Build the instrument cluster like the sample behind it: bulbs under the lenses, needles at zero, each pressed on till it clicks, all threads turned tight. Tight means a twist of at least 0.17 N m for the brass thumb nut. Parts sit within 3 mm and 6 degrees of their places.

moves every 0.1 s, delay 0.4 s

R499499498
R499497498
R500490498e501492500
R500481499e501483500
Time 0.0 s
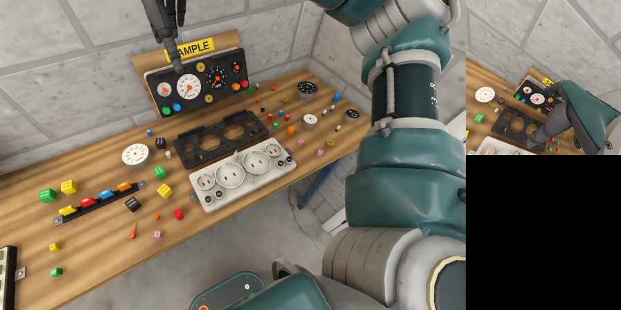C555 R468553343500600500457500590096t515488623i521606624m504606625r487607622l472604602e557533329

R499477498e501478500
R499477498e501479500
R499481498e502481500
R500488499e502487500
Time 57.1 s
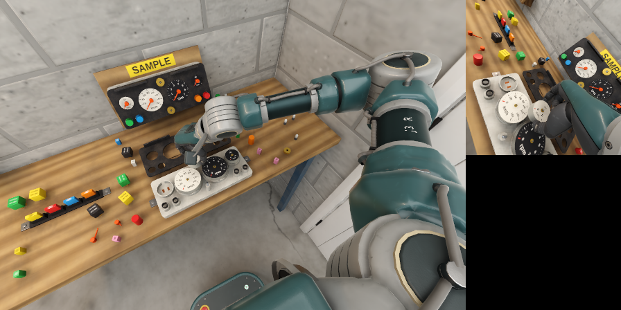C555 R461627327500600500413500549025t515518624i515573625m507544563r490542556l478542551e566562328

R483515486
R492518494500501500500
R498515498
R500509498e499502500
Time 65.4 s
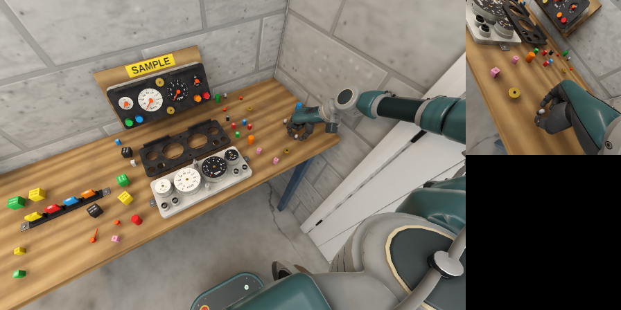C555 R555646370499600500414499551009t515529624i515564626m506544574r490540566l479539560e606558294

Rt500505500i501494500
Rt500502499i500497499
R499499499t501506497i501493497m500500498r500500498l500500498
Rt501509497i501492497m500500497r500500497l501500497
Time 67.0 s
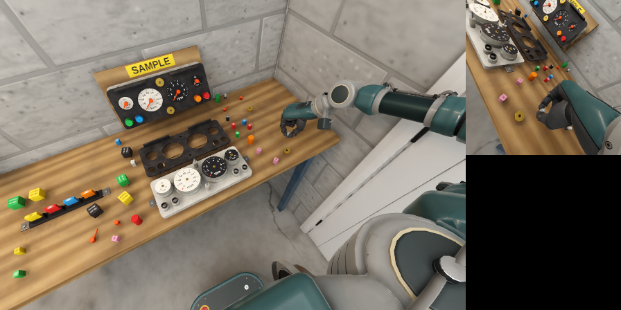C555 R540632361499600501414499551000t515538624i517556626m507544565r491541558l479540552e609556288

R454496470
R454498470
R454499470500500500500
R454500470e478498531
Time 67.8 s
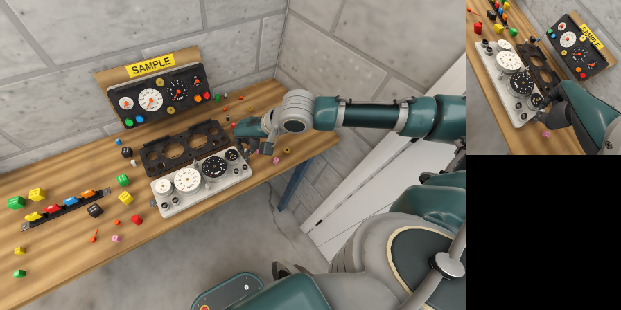C555 R501626335499600500414499551000t515538624i516556625m507545563r490542556l478542551e600557302

R454505470
R455508470
R455510470e444517525
R458511472e446516520
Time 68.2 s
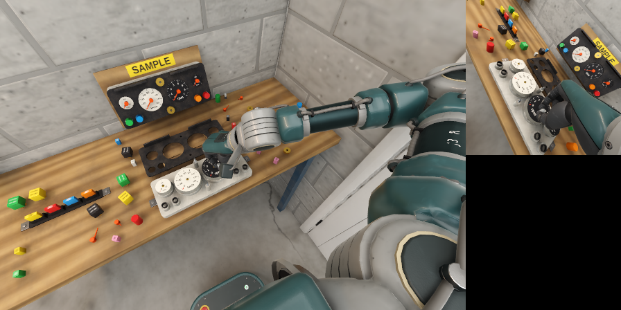C555 R482627322500600500414500550000t515538624i516556625m507545563r490542556l478542551e584559318

R464512476e454516513
R474511482
R485508489
R494505495
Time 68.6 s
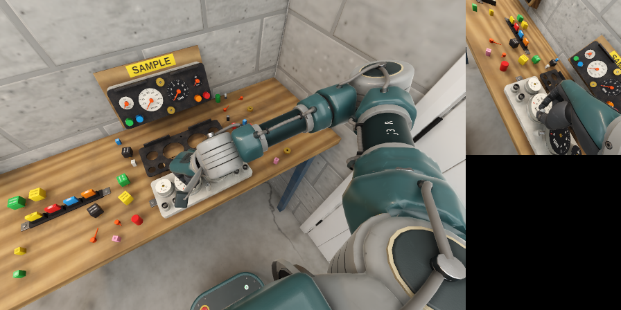C555 R463631309500600499414500550000t515538624i516556625m507545563r490542556l478542551e560566330

hold
hold
hold
hold
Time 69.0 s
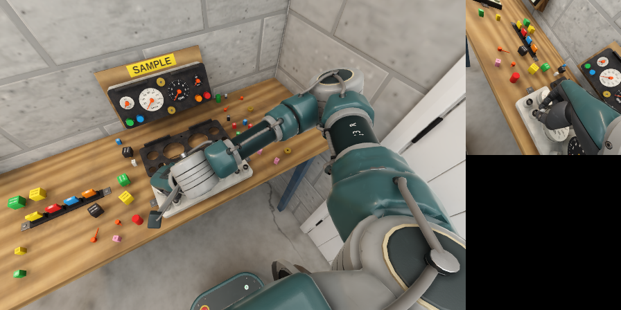C555 R455635304500600499414500550000t515538624i516556625m507545563r490542556l478542551e550571331

hold
hold
R500500499
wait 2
R499502498
R499504498
R499505499
R499506499
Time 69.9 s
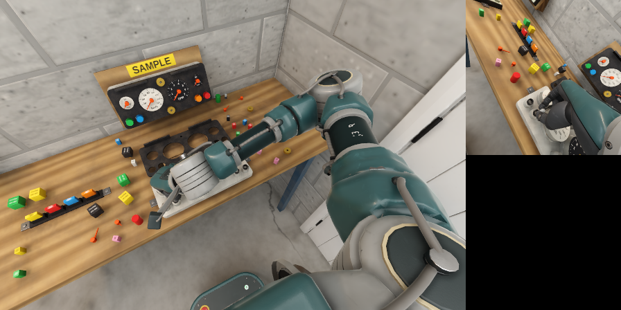C555 R455635305499600499414500550000t515538624i516556625m507545563r490542556l478542551e550571331

R499506498
R500504498
hold
hold
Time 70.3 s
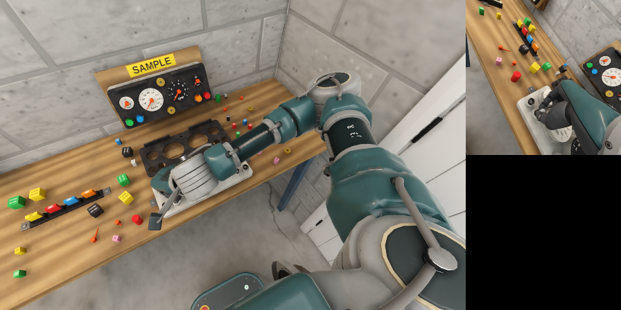C555 R455637305499600499414500550000t515538624i516556625m507545563r490542556l478542551e550573331

hold
Rt501505498i501494498
Rt500499500i500500501
Ri500501500
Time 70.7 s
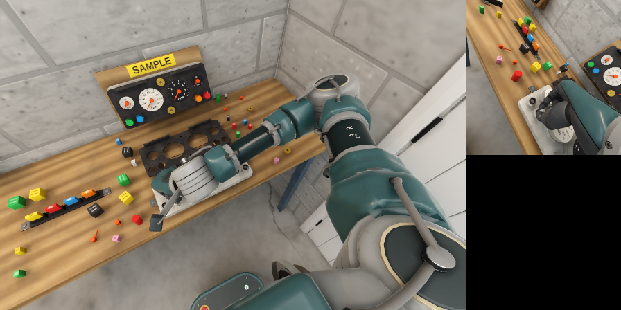C555 R455638305499600499414500550000t515538624i516556625m507545563r490542556l478542551e550574331

Rt500499500i500502499
Rt500498500
R499500499t500498500i499503500
Rt500493500i499507500m500499504r500499504l500499503
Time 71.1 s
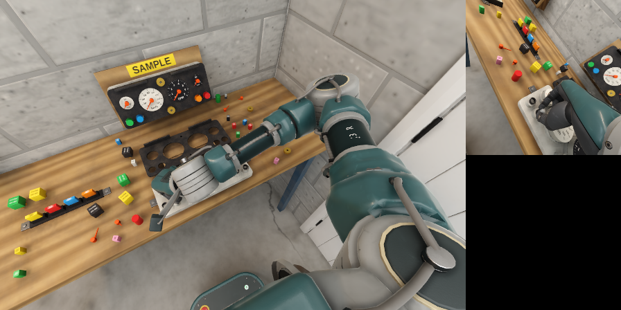C555 R455638304499600499414500550000t515536624i516557626m507545563r490542556l478542551e550574331

Rt500494500
Rm500499507r501498504l501498506
Rm500500504r500499505
Rm500501504l500500503
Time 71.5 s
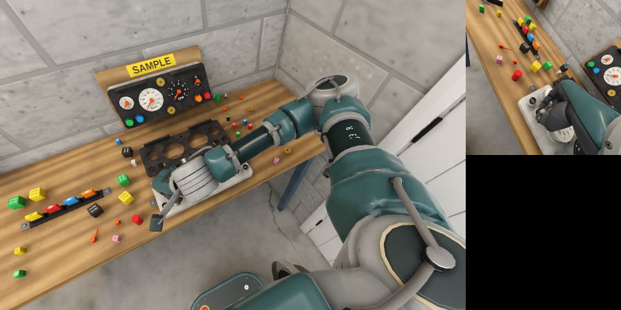C555 R455638304499600499414500550005t515533624i515561625m507545564r490541557l478541552e550574331

Rm500500502r500501503l500500502
Rm500500502r500500502
Rm499500502r500500502
Rl501500501
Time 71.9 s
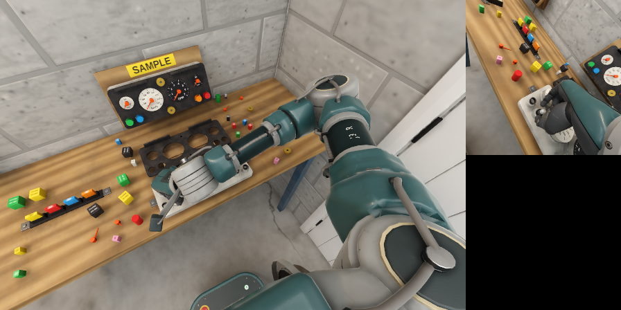C555 R455638304499600499414500550011t515529624i515565625m507544570r490540564l478539558e550574331

R500496499m500500502
R500491498
R502487497
R507485496
R510488496
R509495495
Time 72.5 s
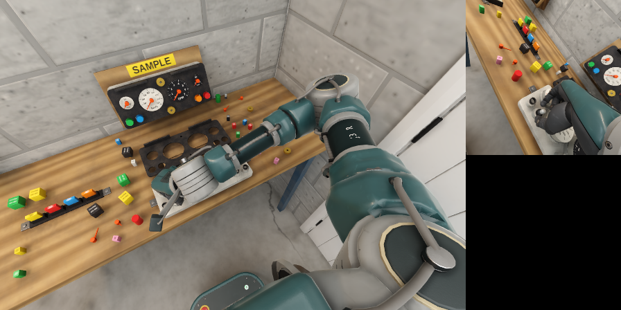C555 R455637304499600499414500550011t515528624i515565625m506544573r490540566l479539560e550573331

R506501496
R503503497
R501504498
R501506499e502501499
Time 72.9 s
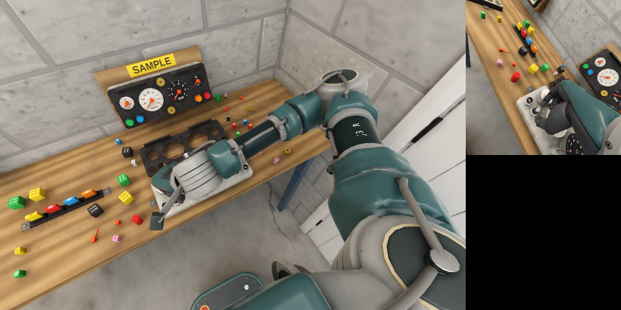C555 R458632303499600499414500550011t515528624i515565625m507544574r490540566l479539560e553570331

R502508499e503501499
R503510499
R504513499
R504516499i499502501
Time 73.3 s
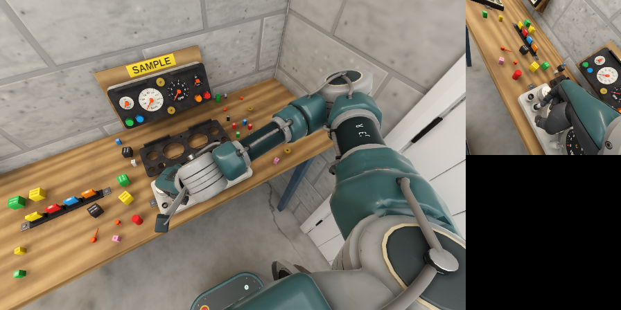C555 R460633303499600499414500550011t515528624i515565625m507544574r490540566l479539560e554571331

R503513500
R500504500i499506502
Ri499507502
Ri499507502
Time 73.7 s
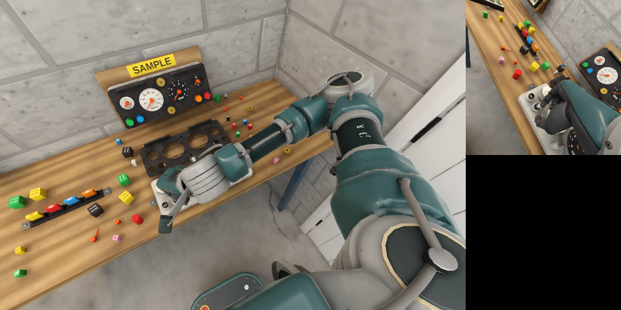C555 R461637303499600499413499550009t515528624i516560624m507544574r490540566l479539560e555573330

Ri499508501
R498500500t500498500i499510501
R497496500i499511501
R495492500i499512501
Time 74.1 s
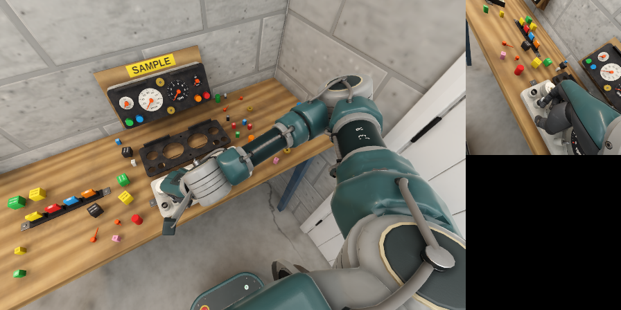C555 R461637303499600499414499550009t515528624i515562625m507544574r490540566l479539560e555573330

R494488499i499512501
R494487499
R496489499i499511501
R498493499i499508501
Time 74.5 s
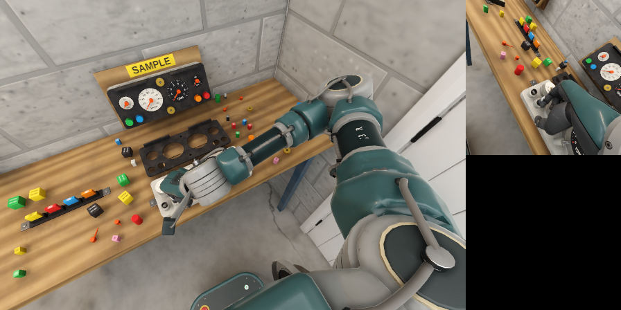C555 R461636303499600499414500550012t514527624i515564625m506544574r490540566l479539560e555572330

Ri500496500
Ri500492499
hold
hold
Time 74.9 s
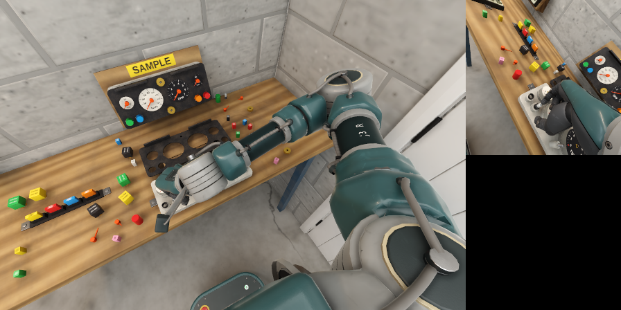C555 R460632303499600499414500550018t514527624i515575626m506544574r490540566l479539560e554570331

R502501498i500498500
R504502497500500501500
R503503497
R501504498
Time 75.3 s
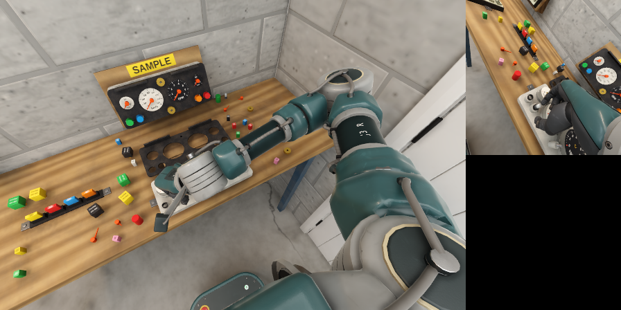C555 R460631303499600499414500550015t514526624i515568625m507544574r490540566l479539560e554570331

R500505499
R500507499
R502508499e502500499
R503509499e503502498
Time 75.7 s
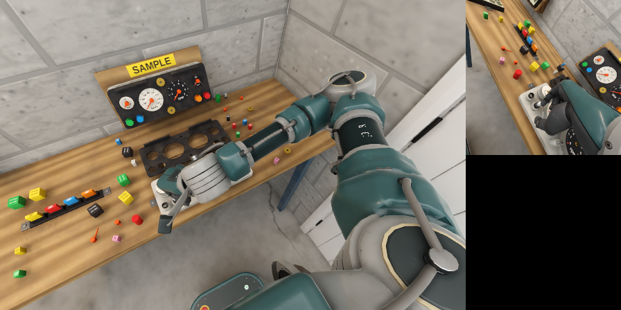C555 R461632302498600499414499550014t514526624i515567625m507544574r490540566l479539560e556571330

R502508500e504503498
R501507500i500503500
R500504499
Ri500504501
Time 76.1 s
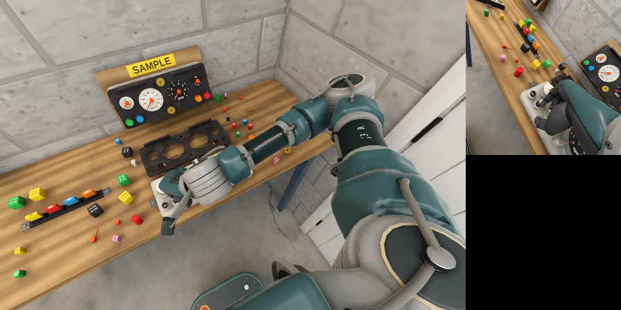C555 R461635302498600499414499550013t514526624i515565625m507544574r490540566l479539560e556572330

Ri500504501
Ri500504501
Ri500504501
R498500498t501501500i500501500
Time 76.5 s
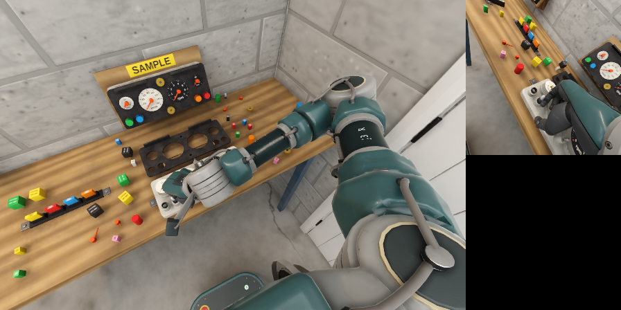C555 R462638303498600499414499551013t514527624i515565625m507544574r490540566l479539560e557573329

R497496497t501511498i501490498m500500499r500500498l500500499
R496492497t502521494i503480494m500500497r500500497l500500497
R495488497t503525491i504477491m500500497r500500497
R497487498t499491503i498510503m500500502r500500502l500500501
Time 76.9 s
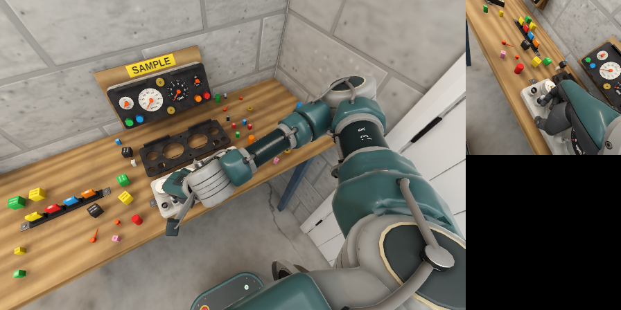C555 R462638303498600499414499551013t514527624i515566625m507544574r490540566l479539560e557573329

R498490499t499487504m500500502r500500502
R499494499i498512503r500500502
R499497499m500500501
hold
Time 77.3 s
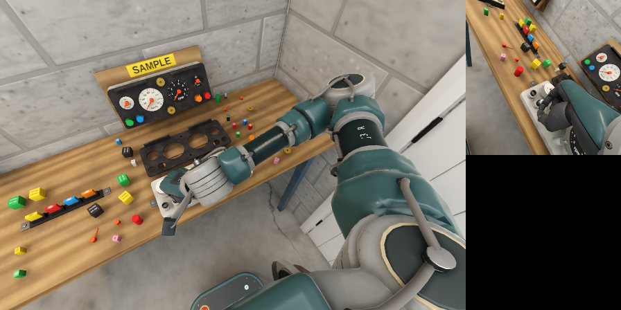C555 R461634302498600499414499550000t516541621i517552622m507544571r490540563l479539557e556571330

hold
hold
R497500500
R495501502501500499500
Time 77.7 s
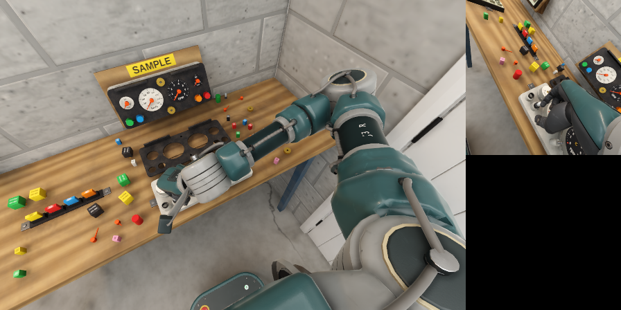C555 R461632302498600499414499550011t515529625i515565625m507544575r490540566l479539559e556570330

R496502502
R498503500
R500505498
R501507498
R502508499
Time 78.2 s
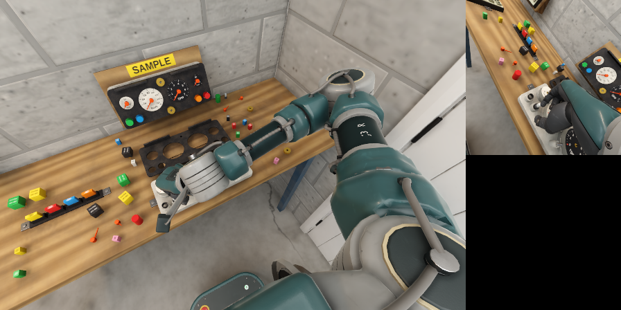C555 R459632303499600500414499550011t515528625i515565625m507544575r490540566l479539559e554570331

R504512499
R504515498
R505517498
Ri500501501
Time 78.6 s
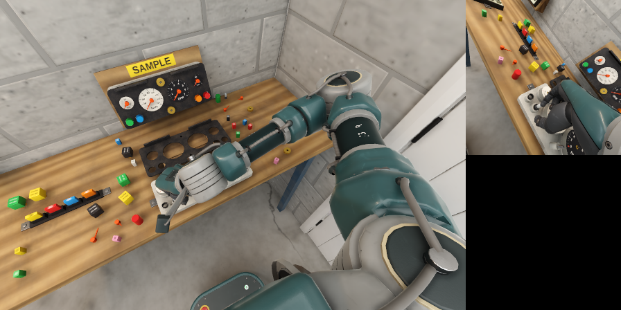C555 R459633303498600500414498550011t515528625i515565625m507544575r490540566l479539559e554572330

hold
Ri500501502
hold
hold
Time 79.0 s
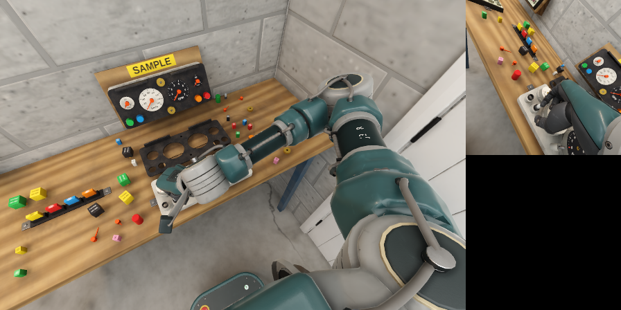C555 R459634304496600502413496550011t515528625i515565624m507544575r490540566l479539559e556573331

R504513499
R503509499i500502501e498497502
R504502502
R508495506
R517489515499501499500
